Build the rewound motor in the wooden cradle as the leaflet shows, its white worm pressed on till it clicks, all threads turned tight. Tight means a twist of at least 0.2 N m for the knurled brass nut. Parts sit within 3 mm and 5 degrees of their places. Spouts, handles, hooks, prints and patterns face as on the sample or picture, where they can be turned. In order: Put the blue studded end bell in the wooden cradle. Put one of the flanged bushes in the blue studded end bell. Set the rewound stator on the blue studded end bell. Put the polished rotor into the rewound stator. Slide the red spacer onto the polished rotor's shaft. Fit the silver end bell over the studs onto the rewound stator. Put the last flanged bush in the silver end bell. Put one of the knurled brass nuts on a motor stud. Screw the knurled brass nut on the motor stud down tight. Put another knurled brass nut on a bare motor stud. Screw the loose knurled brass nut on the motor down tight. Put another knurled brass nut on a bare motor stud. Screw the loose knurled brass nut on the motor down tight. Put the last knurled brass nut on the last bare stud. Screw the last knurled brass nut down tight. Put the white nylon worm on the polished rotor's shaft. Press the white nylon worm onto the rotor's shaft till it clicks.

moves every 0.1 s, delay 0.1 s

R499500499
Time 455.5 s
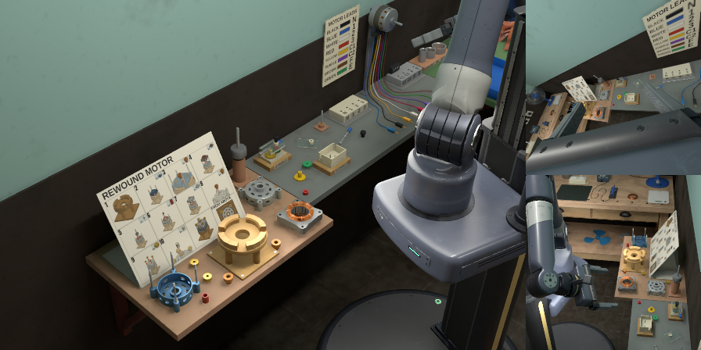C539 R596709642414549512534539585110e614625579

B500502497
B501506489
B502512478
B502518467
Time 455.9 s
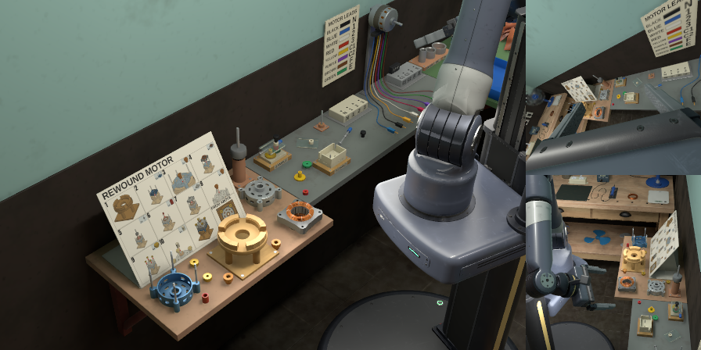C539 R600710640414549515537539584110e616626576

B503523457
R500499499 B504527447
B505531440
B506535434
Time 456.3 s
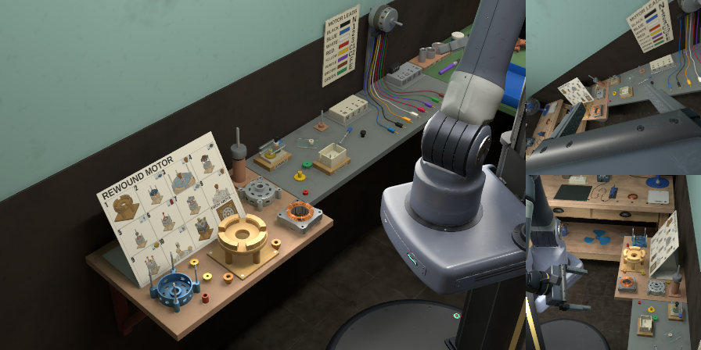C539 R617709629418549528550539577110e623625564

B506538429
B507540424
B507540423
B508541422
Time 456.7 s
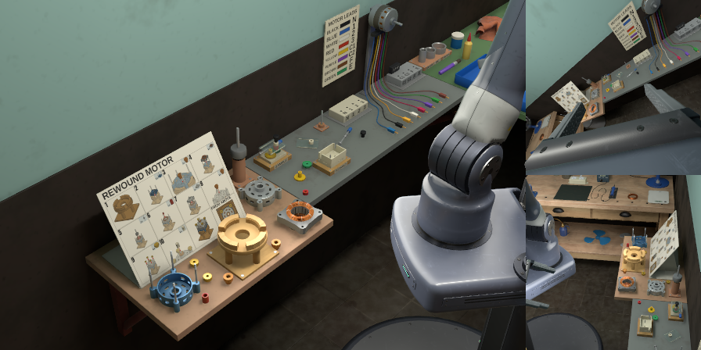C539 R638709608426549546566539564110e629625543

B507540424
B506538428
B506536432
B506533437
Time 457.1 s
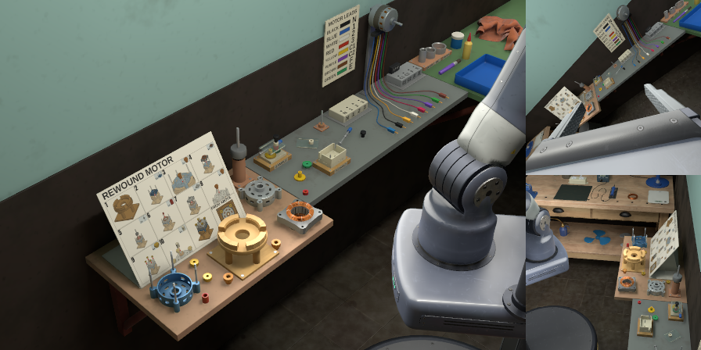C539 R654709583438549562579539548110e631625522

B505529445
B503524454
B502519463
B502514473
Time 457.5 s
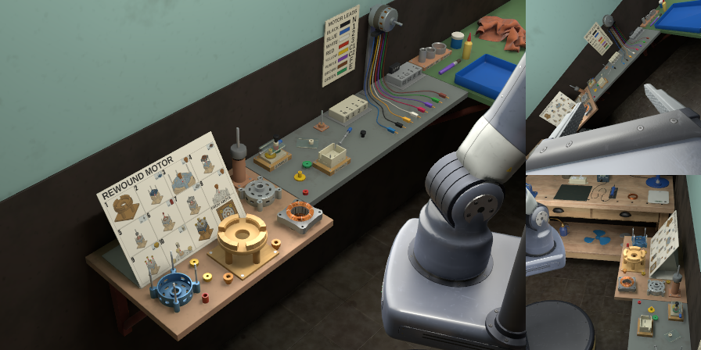C539 R661709566448549570585539536110e629625509

B501508485
hold
hold
hold
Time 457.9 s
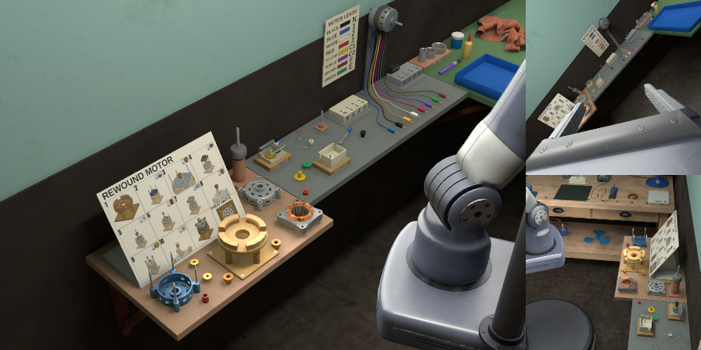C539 R662709563450549572586539533110e629625506

hold
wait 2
R497501502500499500500
R495502504500497499500
R493503505499495498500
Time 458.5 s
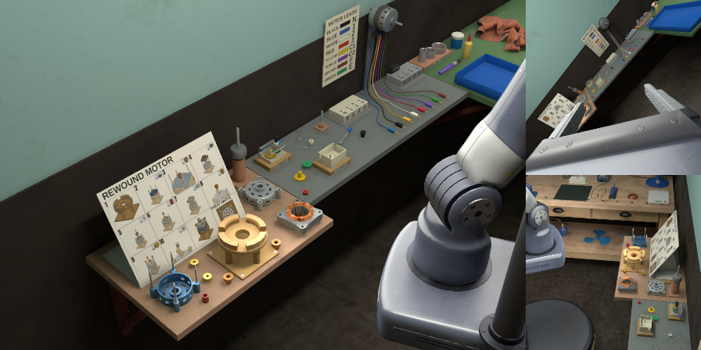C539 R661710563449549571585539534110e629626507

R491505507499494498500
R488506509499492498500
R485507510499490498500
R482509511499488497500
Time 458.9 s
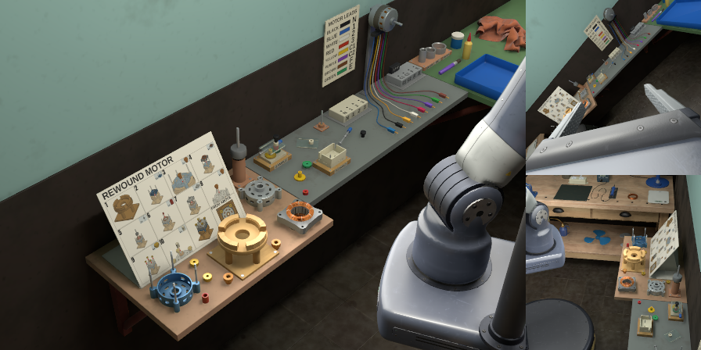C539 R657712566443551564582537543110e630626510

R480510512499486496500
R478511514499484496500
R476512514499483496500
R474513514499481496500
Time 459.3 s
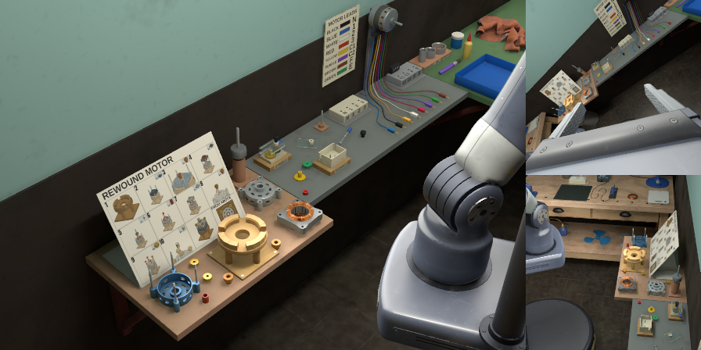C539 R649717572433556550573533560110e630628517

R471514513499480495500
R469515513500478495500
R467516512500476495500
R466516511500475495500
